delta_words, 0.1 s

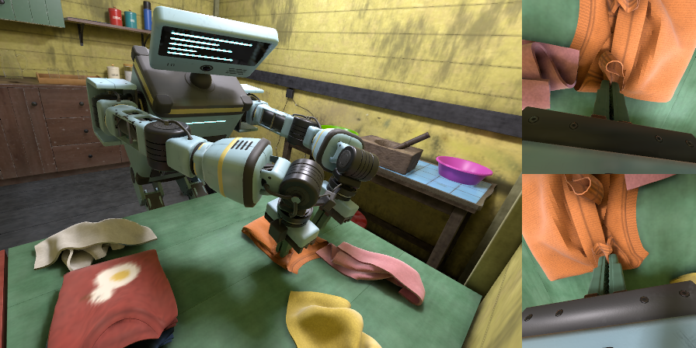R 97 392 464, 0 96 27, 64 21 -74, 4. L 189 390 553, -27 96 5, -63 -22 75, 2. Base. Camera 1203, 5 41 91, 99 -12 0

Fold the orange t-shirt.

R down 1 away 1 tipaway 0 open 2 L right 1 tipaway 0 open 1 B500500500
